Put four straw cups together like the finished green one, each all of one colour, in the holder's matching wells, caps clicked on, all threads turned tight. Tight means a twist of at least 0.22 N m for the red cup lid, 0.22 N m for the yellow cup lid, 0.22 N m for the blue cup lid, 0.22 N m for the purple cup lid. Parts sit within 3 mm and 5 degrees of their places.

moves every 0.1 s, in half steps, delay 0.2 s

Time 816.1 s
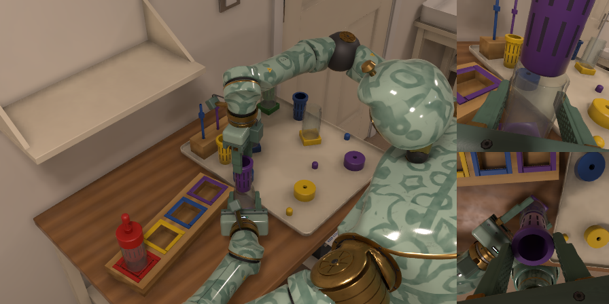C541 R500707474500600499543501590049e560656516 L500736479502514599600500498054e471711361

R500540500
R502546499
R502550499
R500550500
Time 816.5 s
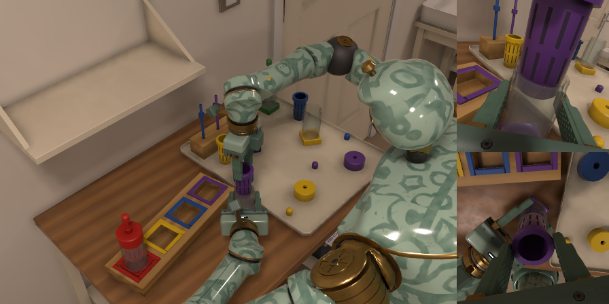C541 R500714474500600499543500590049e559662517 L500736479502514599600500498054e471711361

R500544500
R500534500
R502520499
hold
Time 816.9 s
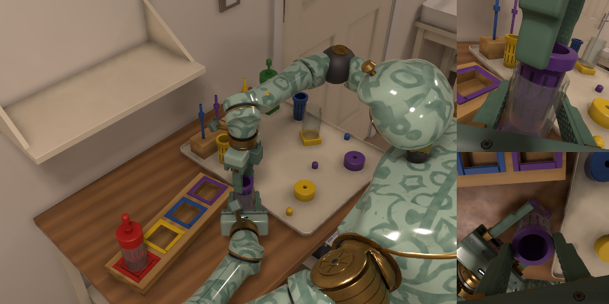C541 R500725474500600499543500591049e558667518 L500736479502514599600500498054e471711361

hold
R500498500
hold
hold
